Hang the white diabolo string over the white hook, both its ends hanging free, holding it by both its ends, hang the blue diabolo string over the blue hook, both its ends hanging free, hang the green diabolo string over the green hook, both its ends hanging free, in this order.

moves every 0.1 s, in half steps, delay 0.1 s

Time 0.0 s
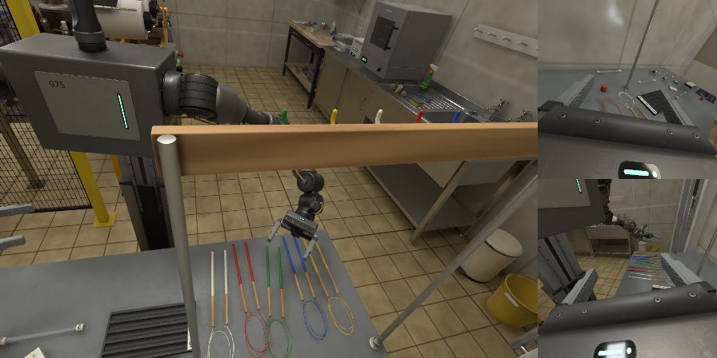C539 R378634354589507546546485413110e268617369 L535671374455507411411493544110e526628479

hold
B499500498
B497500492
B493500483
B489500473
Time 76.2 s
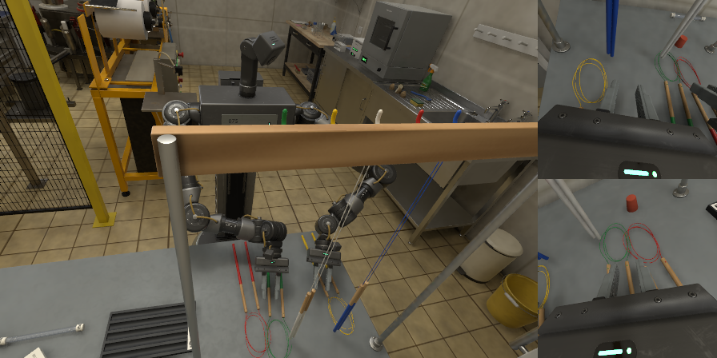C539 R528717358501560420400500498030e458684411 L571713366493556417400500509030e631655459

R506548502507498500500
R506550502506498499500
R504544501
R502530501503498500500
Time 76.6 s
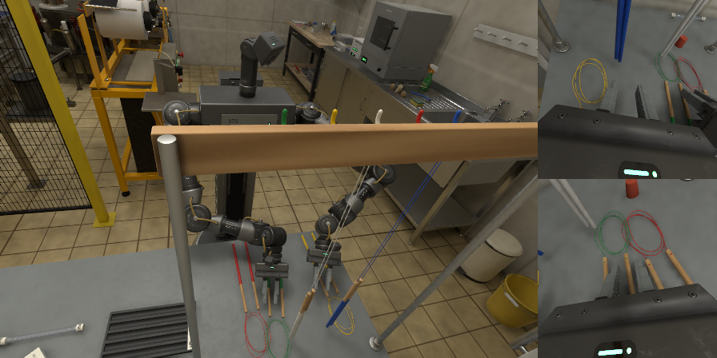C539 R529726359502563423400500497025e458690417 L571713366493556417400500509030e631655459

R502514501
hold
hold
R500500500500500500475
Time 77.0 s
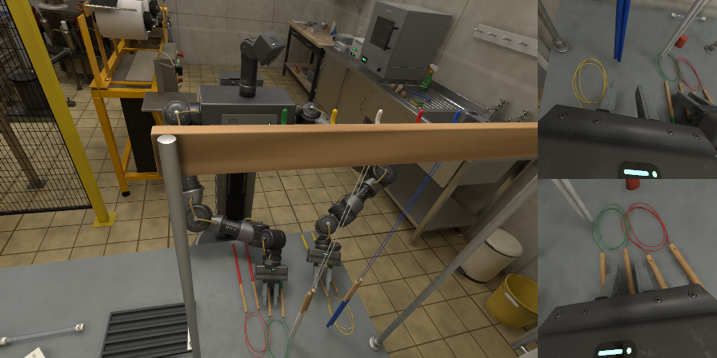C539 R529728359503564423400500497025e458693420 L571713366493556417400500509030e631655459

hold
hold
hold
hold
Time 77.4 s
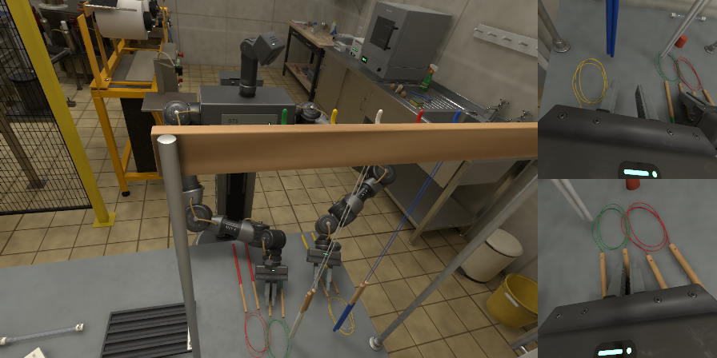C539 R529728359503564423400500497009e458693420 L571713366493556417400500509030e631655459

hold
R500496500
R500480500497498500500
R500460500493496500500e496480475
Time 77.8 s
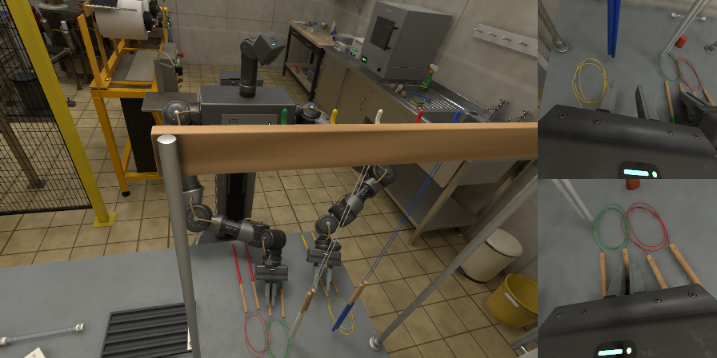C539 R529728359503564423400500497008e458693420 L571713366493556417400500509030e631655459

R498428499486488500500e482462453
R498408499481480499500e466450440
R496402492479474495500e448454442 L497500500
R494414491480470493500e433474460 L493502500
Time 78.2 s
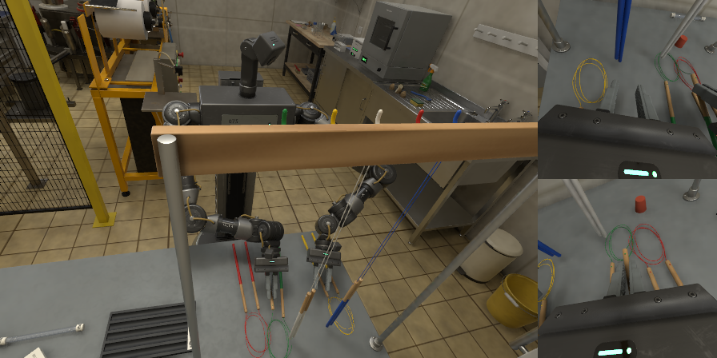C539 R529714359510556418401500487008e455687412 L571713366493556417400500509030e631655459

R492428490480466493500e419502483 L491502499502498501500
R492434490480464493500e413524505 L490502498
R491438489483462493500e413546527 L490500498
R489438488484462491500e417554542 L490502498
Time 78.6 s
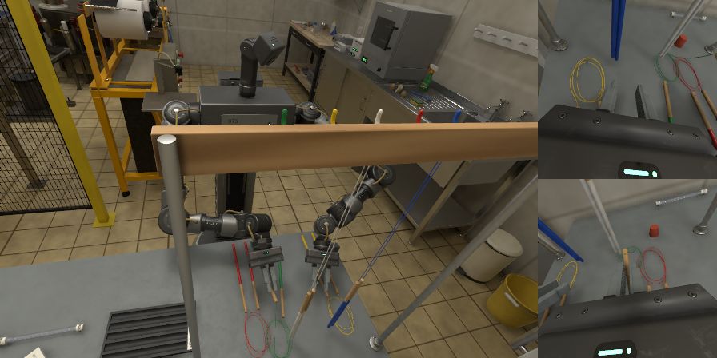C539 R528701357531546416406501466008e442685407 L570713366493556418400500508030e630656458

R488436489484462491500e423552547 L488502496501498498500
R488434489484462491500 L485502497
R486422488486462492500 L479502495
R485410490487464494500 L477504494502498501500
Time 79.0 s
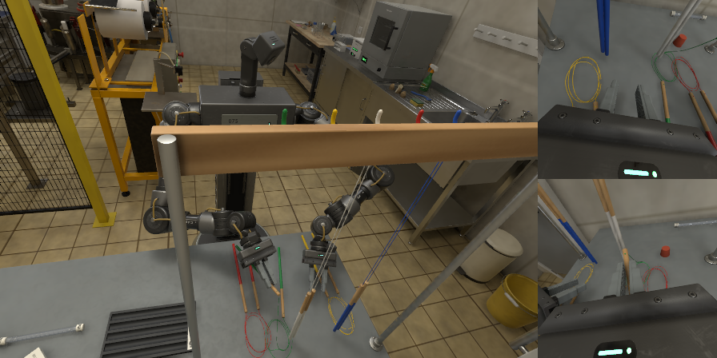C539 R526688354552535422417501445008e428694415 L567713365495557418400500507030e628656456

R489398495492470494500 L471506492502496501500
R491390496497478498500 L467506491503496500500
R492386497500486500500 L458508490503496500500
R495384497502490501500 L451508486503496500500
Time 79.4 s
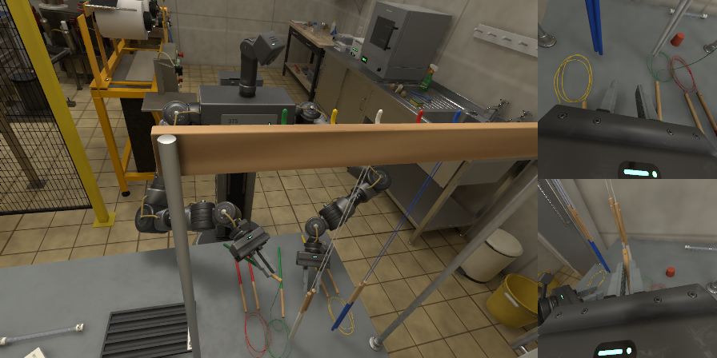C539 R524669353566529431428500431008e422690411 L561714364496558418400500505030e624658452

R497382498502492501500 L443512484504496501500
R498382496502494501500 L438510484503494500500
R497384498 L435512484503494500500
R498388499502498501500e512366440 L437510485503494500500e440516460
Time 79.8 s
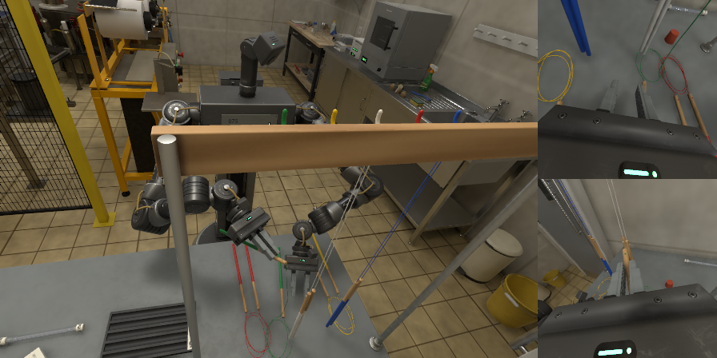C539 R523647353569529434431500427008e427672398 L551717361499559420400500502030e616661445

R500410500e493376454 L450508487
R498436499e483400469 L464506492503498500500
R498468499e486446485 L481504496
hold
